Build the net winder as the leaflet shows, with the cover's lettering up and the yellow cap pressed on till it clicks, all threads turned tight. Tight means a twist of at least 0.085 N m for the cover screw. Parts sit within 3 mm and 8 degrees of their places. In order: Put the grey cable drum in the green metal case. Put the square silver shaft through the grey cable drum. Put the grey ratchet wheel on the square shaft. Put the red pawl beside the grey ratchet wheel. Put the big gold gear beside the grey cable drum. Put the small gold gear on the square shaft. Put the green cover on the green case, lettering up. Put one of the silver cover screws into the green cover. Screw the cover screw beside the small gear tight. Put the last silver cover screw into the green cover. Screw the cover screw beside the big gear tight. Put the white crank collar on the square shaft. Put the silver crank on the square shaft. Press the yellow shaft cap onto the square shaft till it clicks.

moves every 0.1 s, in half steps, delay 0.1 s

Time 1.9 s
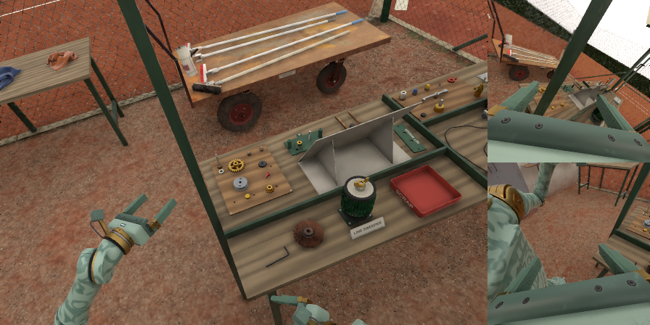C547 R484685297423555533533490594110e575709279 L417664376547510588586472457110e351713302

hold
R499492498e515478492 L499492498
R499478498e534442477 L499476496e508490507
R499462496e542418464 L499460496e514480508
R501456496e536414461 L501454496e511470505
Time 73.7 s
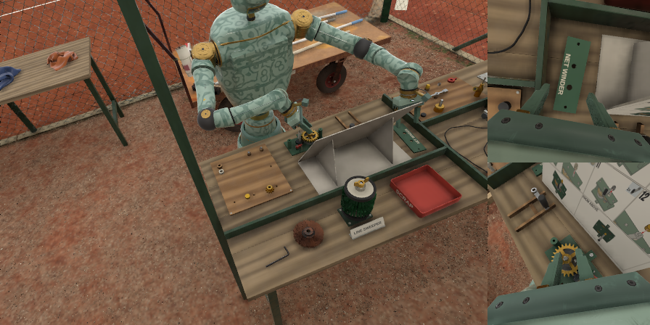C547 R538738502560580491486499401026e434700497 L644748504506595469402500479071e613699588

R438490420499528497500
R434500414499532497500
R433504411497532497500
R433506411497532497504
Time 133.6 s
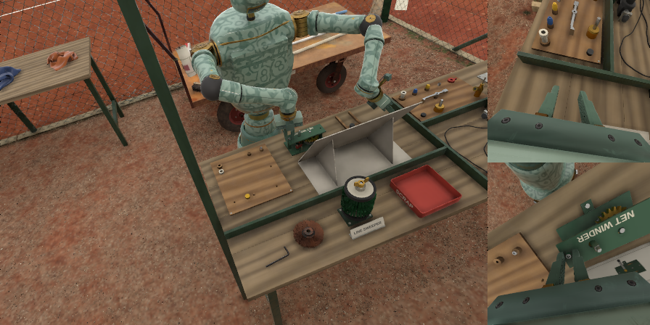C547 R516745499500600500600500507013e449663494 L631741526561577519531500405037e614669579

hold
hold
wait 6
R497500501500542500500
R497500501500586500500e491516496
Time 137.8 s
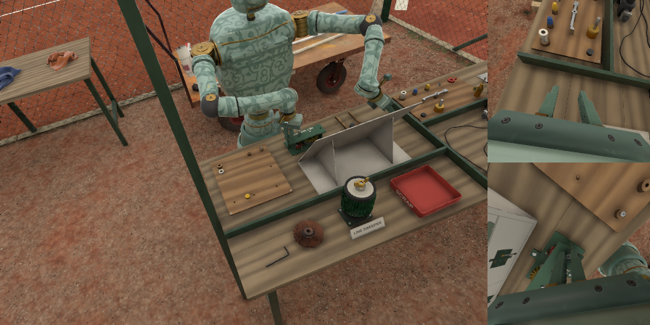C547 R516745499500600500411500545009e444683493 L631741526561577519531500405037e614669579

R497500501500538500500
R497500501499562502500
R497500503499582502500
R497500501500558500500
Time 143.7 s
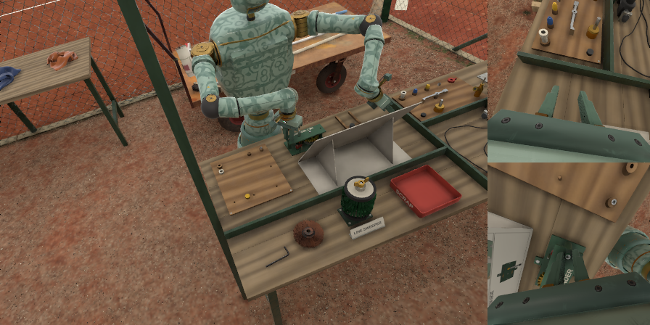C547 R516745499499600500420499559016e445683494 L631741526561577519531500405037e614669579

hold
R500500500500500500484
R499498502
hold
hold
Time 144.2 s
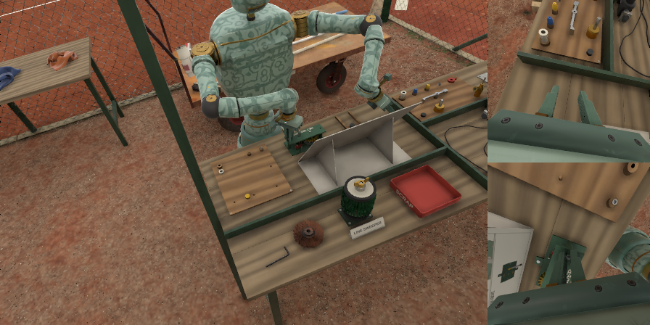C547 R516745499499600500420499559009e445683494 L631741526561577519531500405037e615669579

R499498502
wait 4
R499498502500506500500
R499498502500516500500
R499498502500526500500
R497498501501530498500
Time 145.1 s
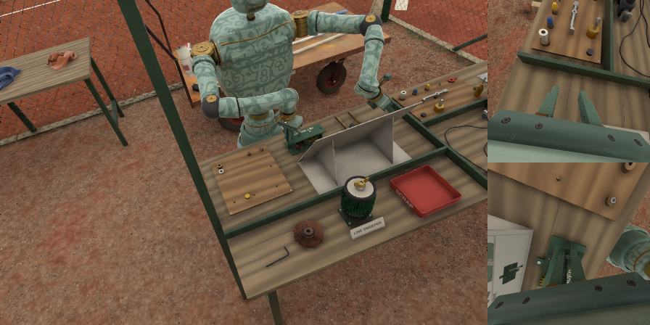C547 R516745499499600500423499563009e445683494 L631741526561577519531500405037e614669579

R497498501501530498500
R497498501500528500500
R500498500499524502500
R500498500500518500500
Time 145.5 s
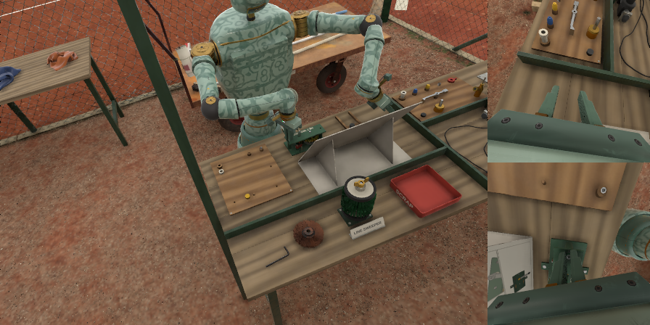C547 R516745499500600500440500580009e444685494 L631741526561577519531500405037e614669579

R500498500500512500500
R500498500500510500500
R500498500500510500500
R500498500500510500500
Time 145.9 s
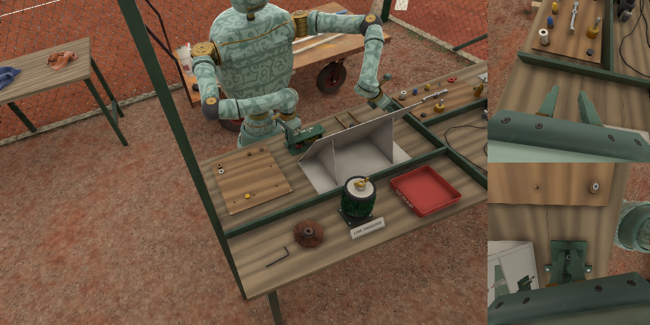C547 R516745499499600500447499585009e444686494 L631741526561577519531500405037e614669579

R500498500500510500500
R500498500498510499500
R500498500498510499500
R500498500500510500500
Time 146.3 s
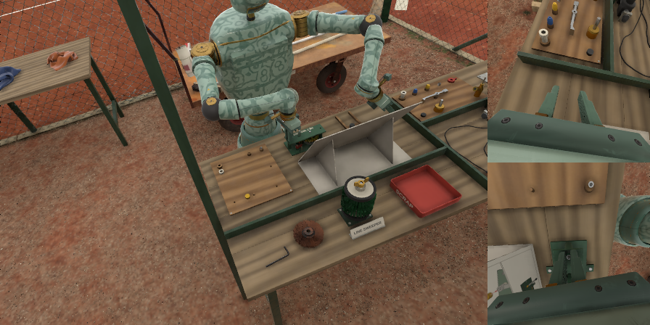C547 R516745499499600500453500588009e444686494 L631741526561577519531500405037e614669579

R499498502500510500500
R499498502500510500500
R499498502500510500500
R499498502500512500500
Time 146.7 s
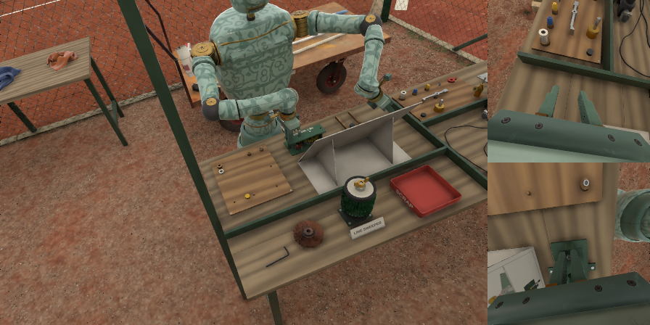C547 R516745499499600500459499591009e444687494 L631741526561577519531500405037e614669579

R499498502500518500500
R499500502500524500500
R499500502500528500500
R500500500500530500500
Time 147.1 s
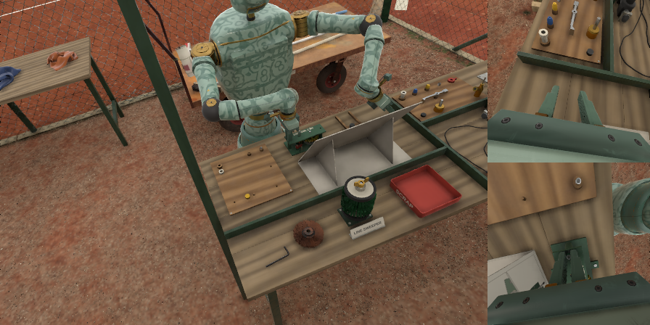C547 R516745499499600500473500596009e444688494 L631741526561577519531500405037e614669579

R500500500500522500500
R500500500500510500500
hold
hold
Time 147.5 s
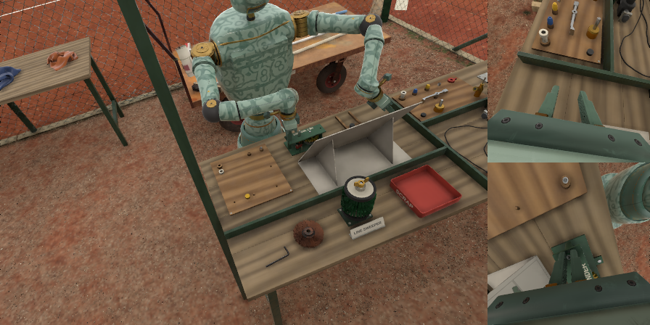C547 R516745499499600500486499599009e444689495 L631741526561577519531500405037e614669579

R500500500500500500510
R500500500500500500507
hold
R499498502
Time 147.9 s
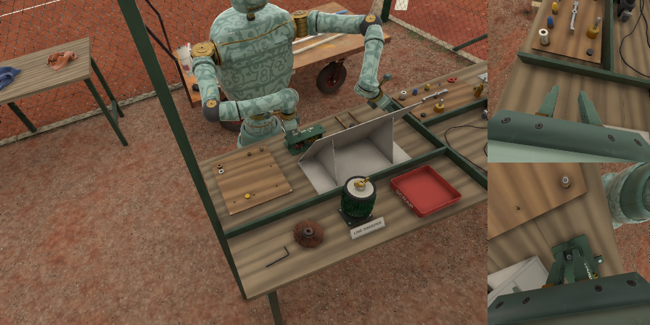C547 R516745499499600501486499599016e444689495 L631741526561577519531500405037e614669579

hold
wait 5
R499498502500494500500
R499498502500454500500
R499498502501412498500
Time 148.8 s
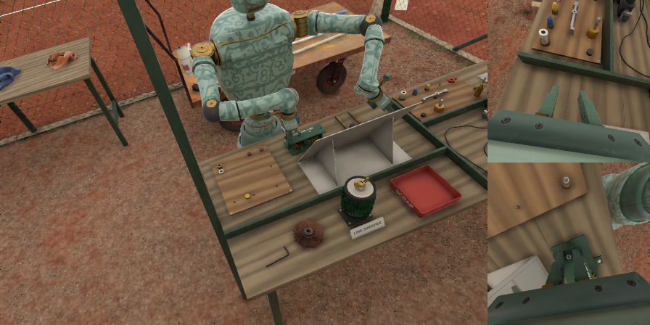C547 R516745499499600501480499598016e444689495 L631741526561577519531500405037e614669579

R498498499501390498500
R498498499500388500500
R500498500498388499500
R501498503500386500500
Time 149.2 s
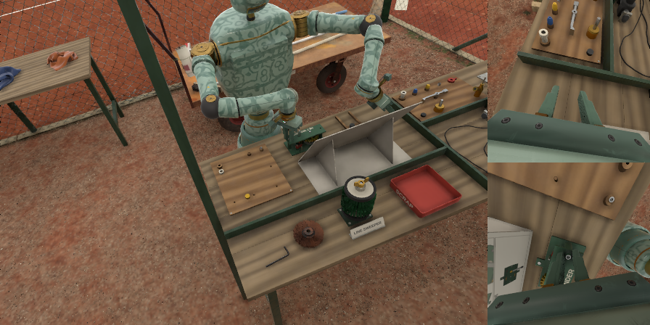C547 R516745499499600500411499547016e445682493 L631741526561577519531500405037e614669579

R499500502500386500500
R499498502501394498500
R496488500501432498500
R487476501500474500503
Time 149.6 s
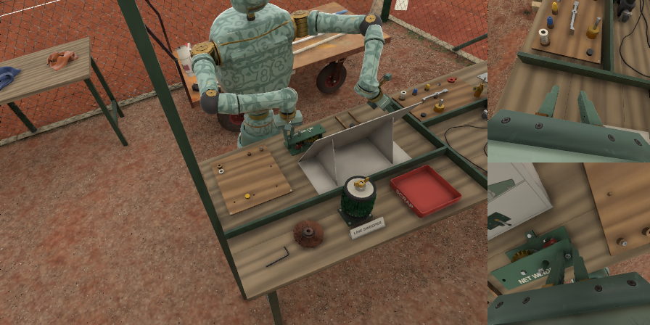C547 R516744499500600500402500478016e445676493 L631741526561577519531500405037e614669579

R464472502500494500500
R440474503500496500503
R415494501500494500500
R402516500500494500500
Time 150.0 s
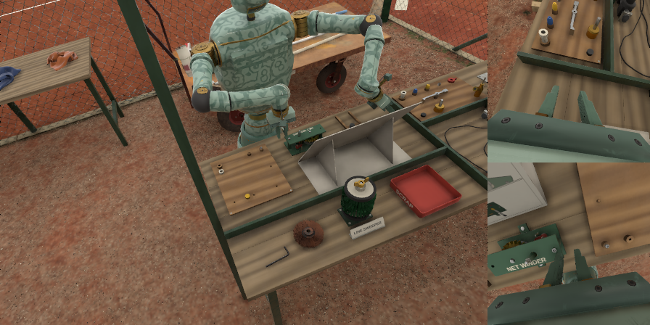C547 R504740500500600500404500473022e433673492 L631741526561577519531500405037e614669579

R403536503500494500500
R412544502500494500500
R438538502500496500500
R462528502500498500503
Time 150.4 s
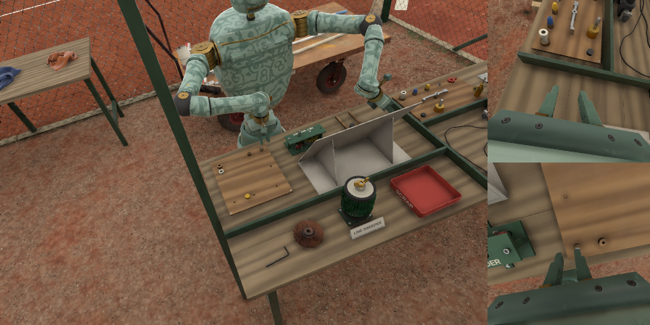C547 R487747500500600500405500469022e418676493 L631741526561577519531500405037e614669579

R484516502500498500500
hold
hold
hold
hold
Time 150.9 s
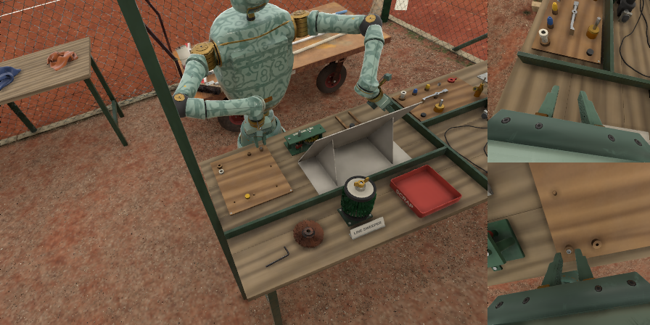C547 R484750500501600500405501468025e414678495 L631741526561577519531500405037e614669579

hold
hold
hold
R500498500
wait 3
R499508502
R499518502499500502497
R499524502
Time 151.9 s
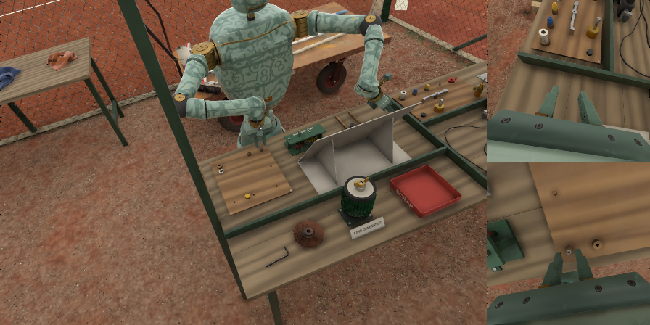C547 R484751500500600500405500468025e414678494 L631741526561577519531500405037e614669579

R501524503
R499516502
R499506502
hold
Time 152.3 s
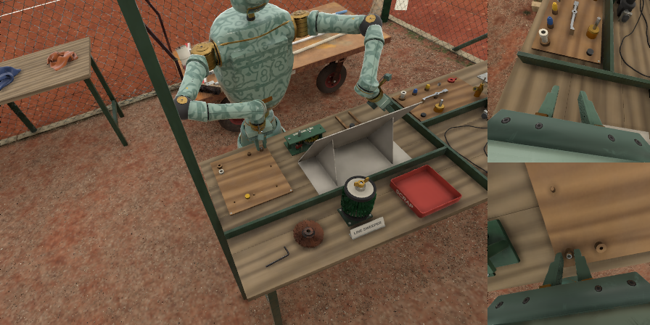C547 R484755501500600500405500468022e415680494 L631741526561577519531500405037e614669579

R500500500500500500478
hold
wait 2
R499498502
R499490502
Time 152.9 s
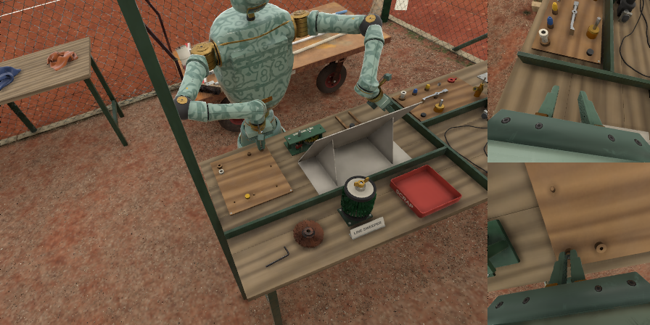C547 R484755501500600500405500468008e415681495 L631741526561577519531500405037e614669579

R502478501
R510460502500496500500
R522446505500492500500
R546442510500488500500
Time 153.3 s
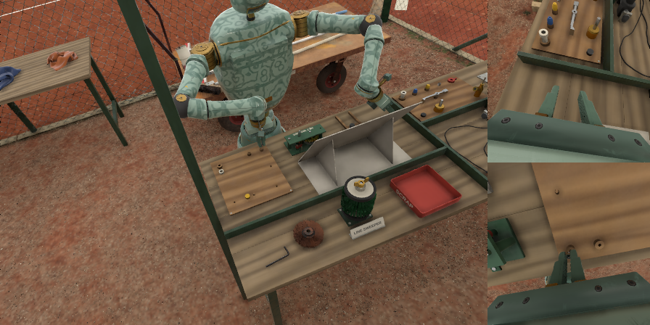C547 R486749501500600500406500467008e415678494 L631741526561577519531500405037e614669579

R568446513500482500500
R587456515500480500500
R594466518500480500500
R598472519500480500500
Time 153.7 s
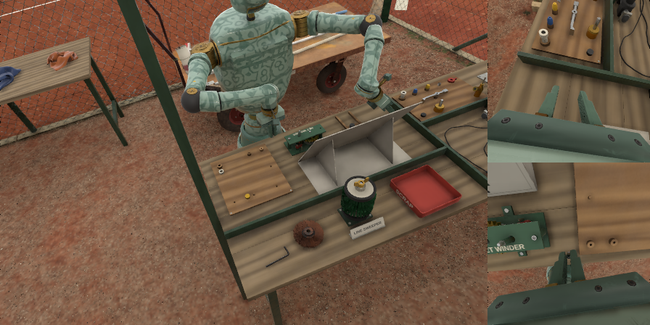C547 R501739503499600500411499455008e428672492 L631741526561577519531500405037e614669579

R601478518501478498500
R603484519501478498500
R603488519499480497500
R603492519499480497500
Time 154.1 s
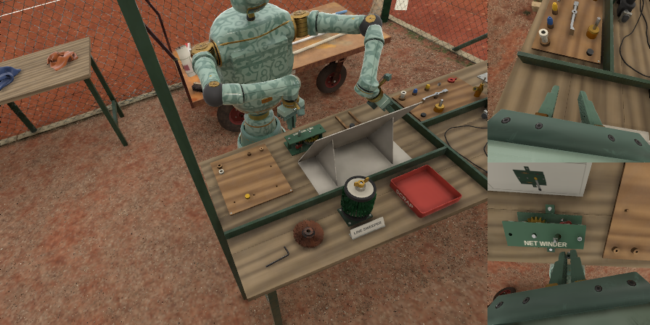C547 R525734507499600500420500440008e455669495 L631741526561577519531500405037e614669579

R601498517499478497500
R597508517498480499500
R589516516498482499500
R569524512501484498500
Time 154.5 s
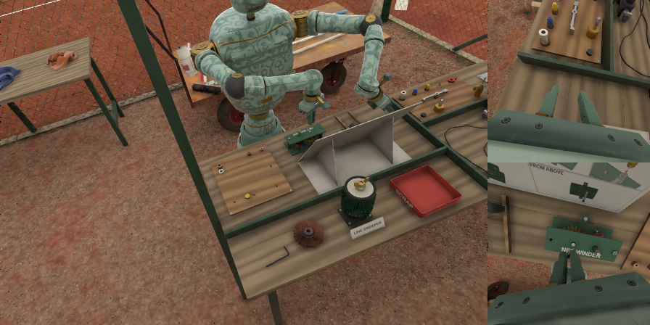C547 R544735510499600500428499430008e471669502 L631741526561577519531500405037e614669579

R544528508501488498500
R521524502
R507516499498498499500
hold
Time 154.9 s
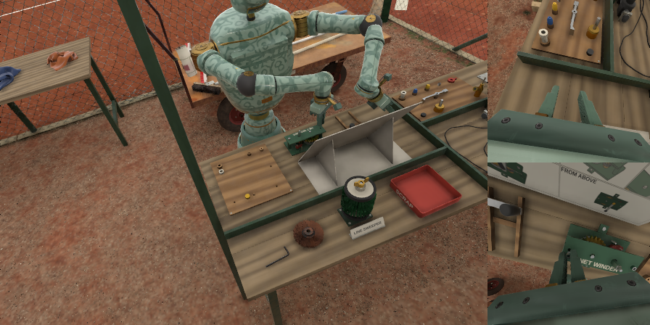C547 R553740511500600500434500425008e481673509 L631741526561577519531500405037e614669579

R497502501
R497500501
hold
hold
hold
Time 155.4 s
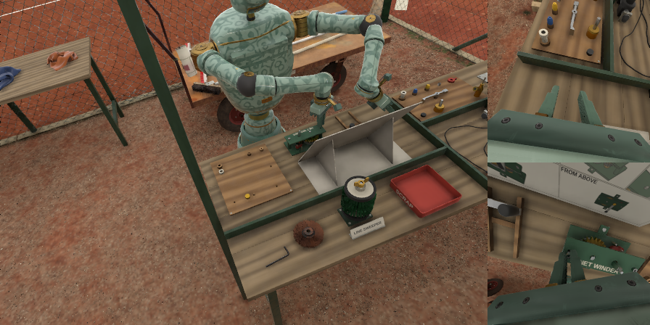C547 R552741511500600500434499425008e481673509 L631741526561577519531500405037e614669579

R500500500
R498504499501500498500
R498508499
R498510499
R500510500
R499510502498502499500
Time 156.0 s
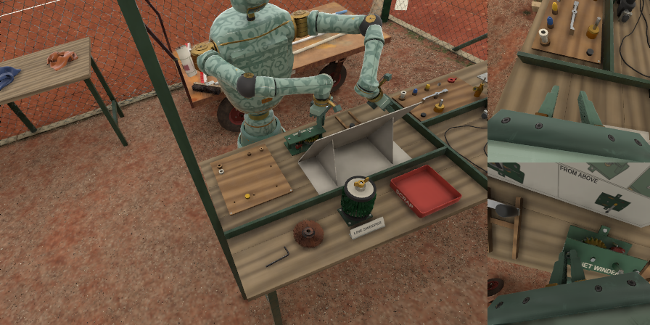C547 R552743511500600500434500425008e481675508 L631741526561577519531500405037e614669579

R499510502
R498506499500500500500
R499498502
hold
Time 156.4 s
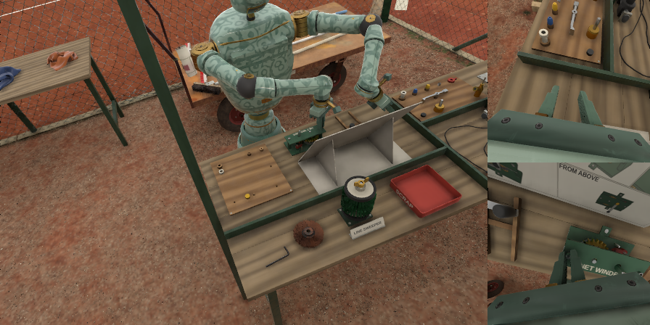C547 R552744511501600500434500425008e481675508 L631741526561577519531500405037e614669579

hold
hold
hold
hold
R500500500500544500500
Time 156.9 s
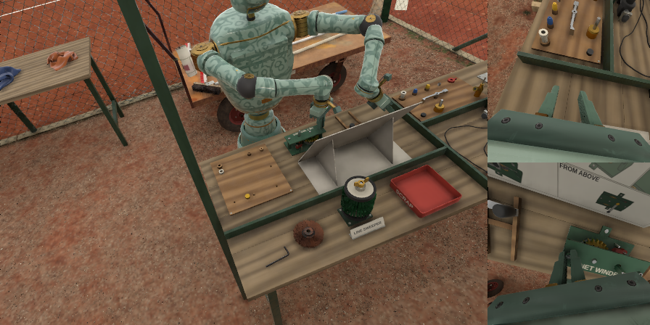C547 R552744511500600500434500425008e481675508 L631741526561577519531500405037e614669579

R500500500500588500500
R500500500500606500500
R500500500501608498500
R500500500501608498500
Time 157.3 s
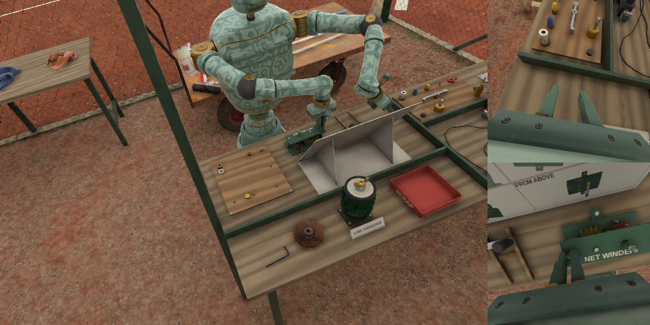C547 R552744511500600499401500486008e481678508 L631741526561577519531500405037e614669579

R500500500503608499500
R500500500503608499500
R500500500502608501500
R500500500500608500500
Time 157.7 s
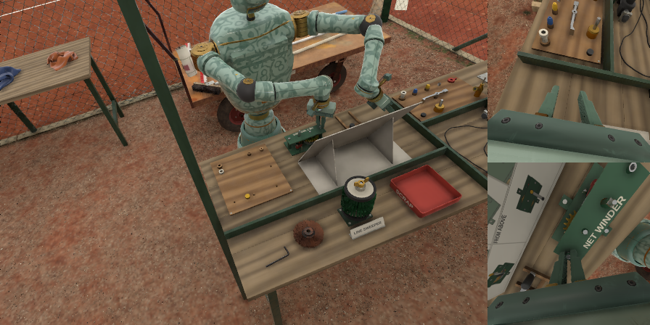C547 R552744511501600500415501553008e480680508 L631741526561577519531500405037e614669579

R500500500500608500500e495524502
R500500500501608498500
R500500500501600498510
R500500500500564500507
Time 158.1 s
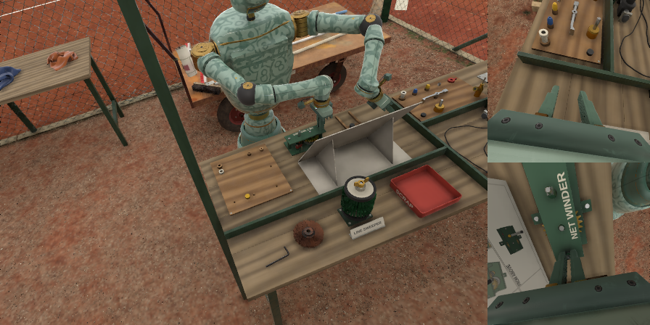C547 R552744511501600499478501597008e480684509 L631741526561577519531500405037e614669579

hold
hold
R500498500501492498500
R500498500500454500500
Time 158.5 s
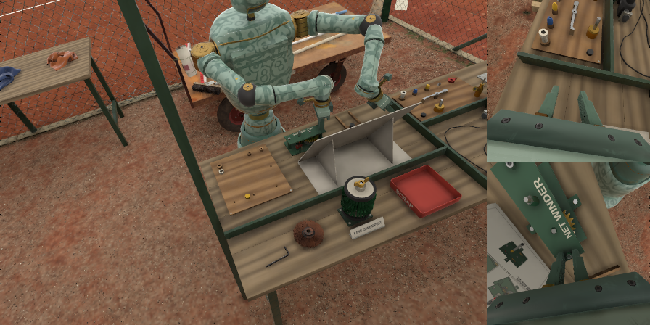C547 R552744511500600499496501600015e480686509 L631741526561577519531500405037e614669579

R499498502500412500500
R499498502500390500500
R497500501498386499500
R500498500498386499500
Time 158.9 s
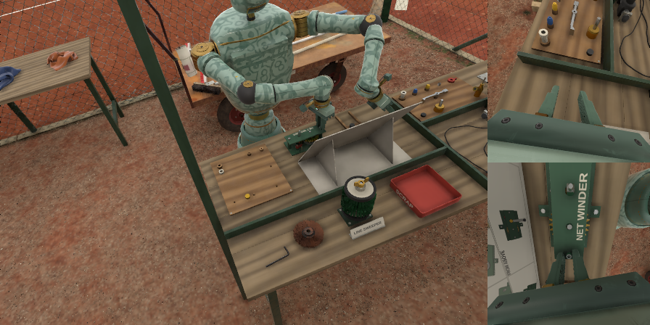C547 R552744511500600500438500578015e480683508 L631741526561577519531500405037e614669579

R500498500498386499500
R499498502499386502500
R499500502499386502500
R499498502498386499500
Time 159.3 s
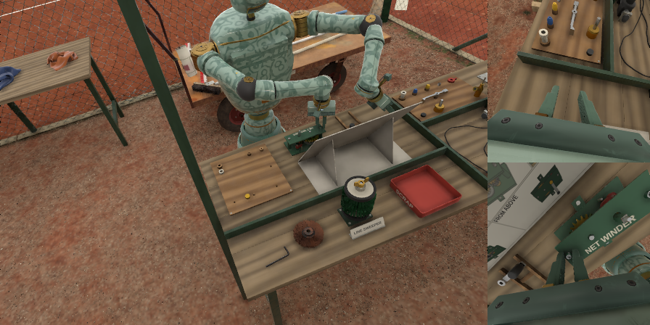C547 R552744511500600500400500495015e481678509 L631741526561577519531500405037e614669579

R500498500498386499500
R498498499500388500500
R499500502500388500500e500494500
R499500502498386499500
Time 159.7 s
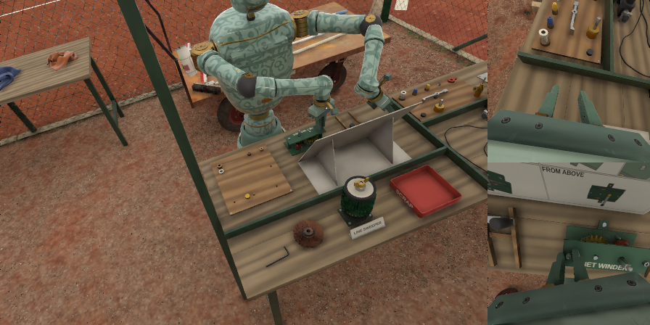C547 R552744511500600500436500423015e481675508 L631741526561577519531500405037e614669579

R499498502498386499500
R499498502500386500500
R500498500500386500500
R500498500500386500500
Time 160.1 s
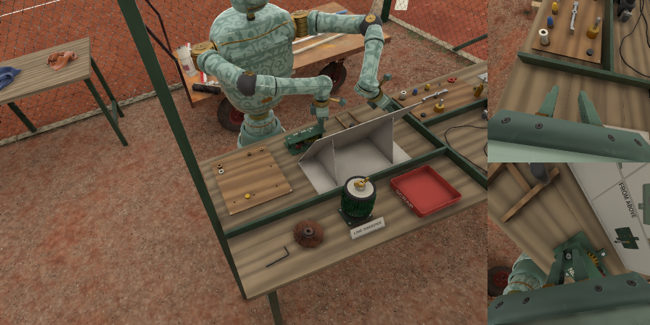C547 R552744511501600500514500401015e481672509 L631741526561577519531500405037e614669579

R499498502498386499500
R499498502498386499500
R500498500497386501500
R499500502499386502500
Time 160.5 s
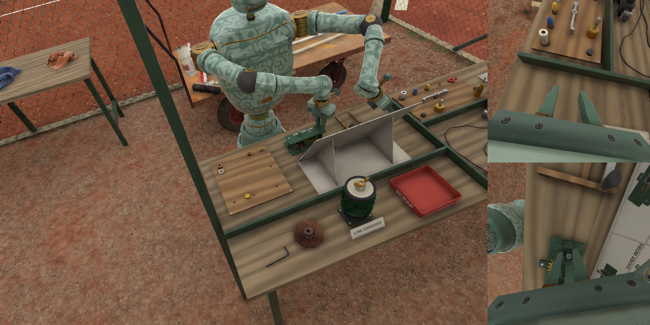C547 R552744511501600499583499445015e482670509 L631741526561577519531500405037e614669579

R497500501500386500500
R498498499500388500500
R500498500500388500500
R499500502500386500500
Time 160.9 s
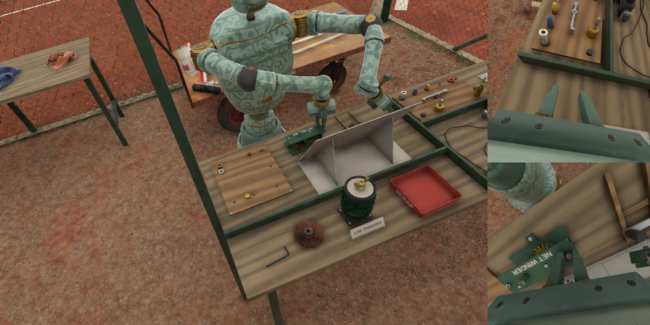C547 R552744511501600500599499514015e482668510 L631741526561577519531500405037e614669579

R499500502498394499500
R500498500498432499500
hold
hold
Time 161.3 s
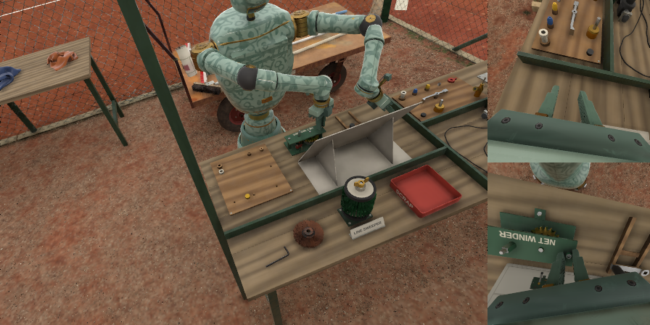C547 R552744511501600500573500569015e483667510 L631741526561577519531500405037e614669579

R499500502500500500485
hold
hold
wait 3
R499498502500546500500e499510497
